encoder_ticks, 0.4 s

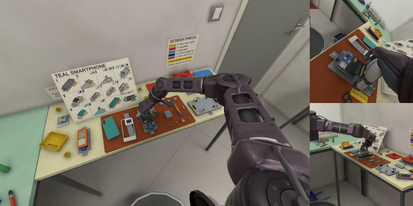R joints 78 42 -104 79 123 -49 -73, 500 -120 30, 0 0 -100, -3 100 0, 35, tips 13 7 93, 13 72 94, 5 37 63, -8 33 56, -18 33 51. Torso joints 612. Base. Head -20 49. Camera 125 -29 579, 62 -23 -75, -34 -94 0
2935,2521,867,2949,3451,1489,1216,35,13,7,93,13,72,94,5,37,63,-8,33,56,-18,33,51,612,0,0,2048,1818,2601

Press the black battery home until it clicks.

2926,2518,870,2941,3451,1488,1205,36,13,7,94,13,72,95,5,36,63,-8,34,56,-18,33,51,612,0,0,2048,1819,2601
